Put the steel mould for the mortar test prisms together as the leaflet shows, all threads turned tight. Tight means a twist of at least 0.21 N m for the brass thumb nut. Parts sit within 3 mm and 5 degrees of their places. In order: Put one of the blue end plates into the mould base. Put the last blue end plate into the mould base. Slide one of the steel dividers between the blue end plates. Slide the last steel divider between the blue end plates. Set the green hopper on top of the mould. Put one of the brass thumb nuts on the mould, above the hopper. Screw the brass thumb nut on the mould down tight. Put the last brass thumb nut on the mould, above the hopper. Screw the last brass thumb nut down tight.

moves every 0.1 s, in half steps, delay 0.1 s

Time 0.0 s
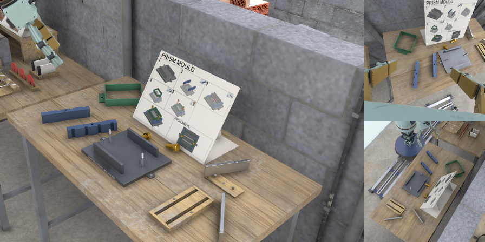C532 R392657610551585511529495405176e273495591

hold
B500498500
B500492501
B500484501
B500476502
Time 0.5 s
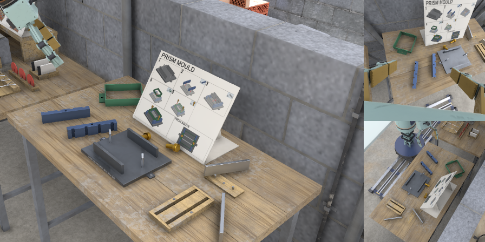C532 R394656609551585511529495405176e274495590

B500468502
B499461503
B499454504
B499448504
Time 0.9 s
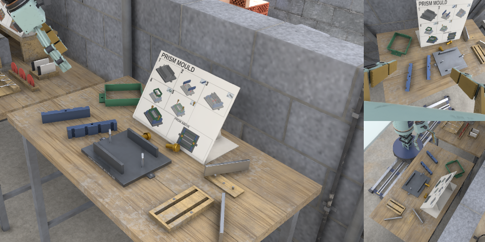C532 R403657600551585511530495405176e282495582

B499444504
B499440505
B499436505
B498433506
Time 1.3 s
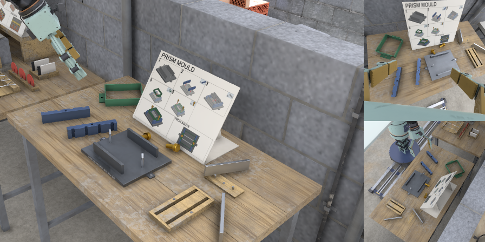C532 R419656585551585512532495405176e298495566

B497431505
B497431505
B498431505
B498432506
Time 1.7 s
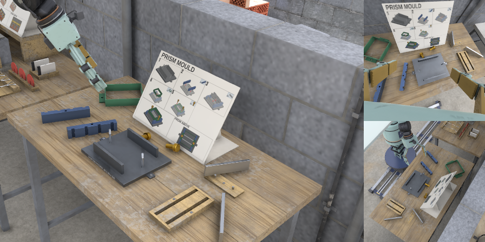C532 R438657566550585513533495406176e317495545

B497435506
B496438505
B496442504
B497447504
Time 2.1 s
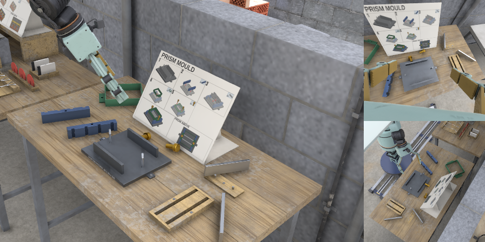C532 R456656550550586514535495406176e336495526

B498453504
B497459503
B497466503
B498473502
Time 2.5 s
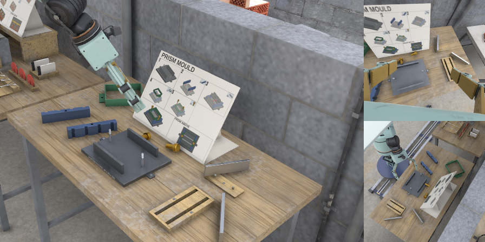C532 R469657537550586514535495407176e350495512

B499481502
B499489501
hold
hold
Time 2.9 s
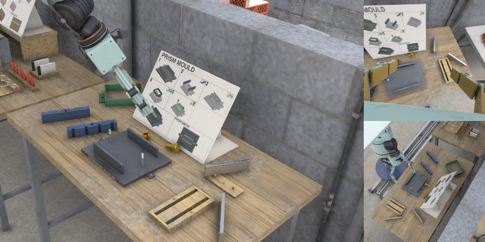C532 R474657533549586515536495407176e356495506

hold
hold
hold
hold
R500498500
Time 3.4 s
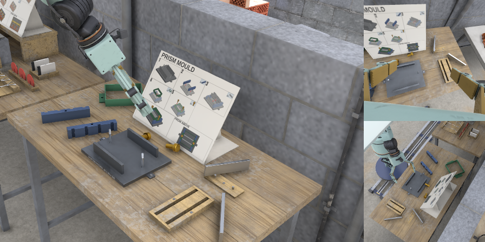C532 R474657533550585515536495407176e356495506

R500492500e500490500
R500480500e500478500
R500466500e502466501
R500456500e498458499
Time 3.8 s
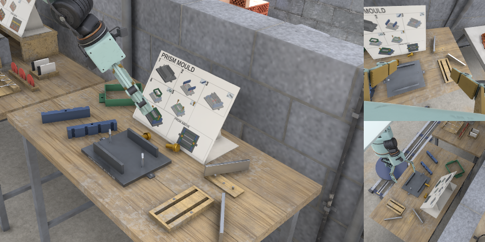C532 R474654533550585515536495407176e356493506

R500446500e492454498
R500448500e492454498
R500454500e498456499
R502458501e502458501
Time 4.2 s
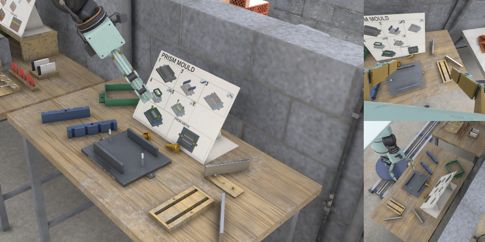C532 R473644533550585515536495407176e354483505

R500458500e502458501
R500456500e500456500
R500456500e500456500
R500458500e500456500
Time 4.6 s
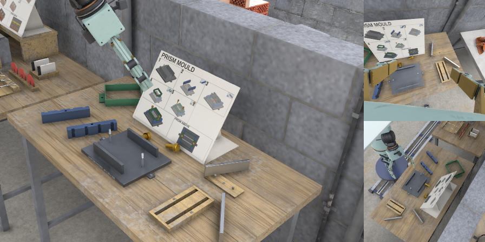C532 R474635533550585515536495407176e355474505

R500458500e502458501
R500460500e502458501
R500458500e502458501
R500456500e500456500
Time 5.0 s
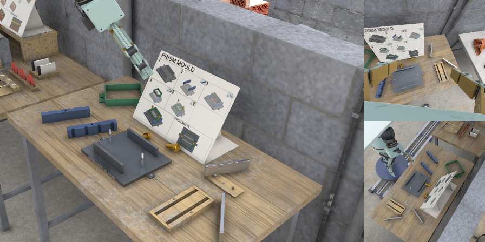C532 R474626533550585515536495407176e355465505

R500454500e500456500
R500458500e502458501
R500466500e506460502
R500478500e510470503
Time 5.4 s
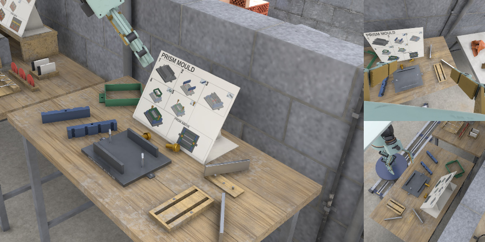C532 R474616533550585515536495407176e355456505

Re506484502
R500498500
hold
hold
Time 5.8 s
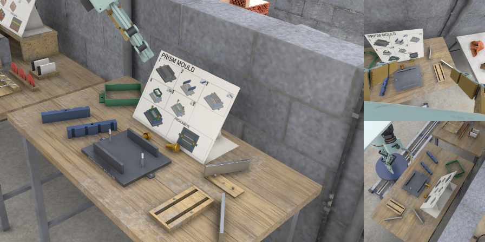C532 R474614533550586515536495407176e356452506

hold
R479522523497494503460
R458546547493484504460
R446562562476464496460
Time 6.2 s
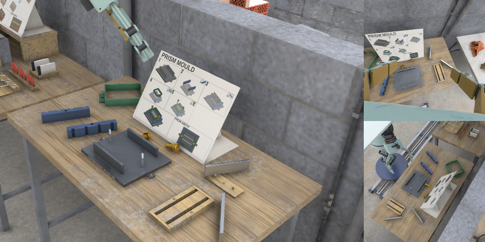C532 R472615534549586515537495407176e356452506

R444562564462444488500
R444558564459436485460
R448554563460438485460
R449556557462440488460
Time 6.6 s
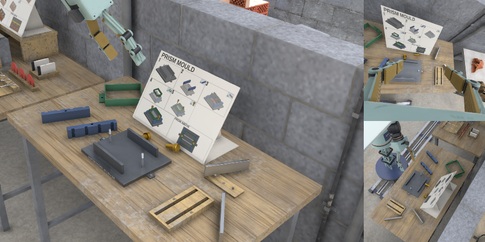C532 R460628547550586512565471430138e360455517

R449554557462440488460
R451554557462440488460
R451554557462440488460
R450554555462440488470
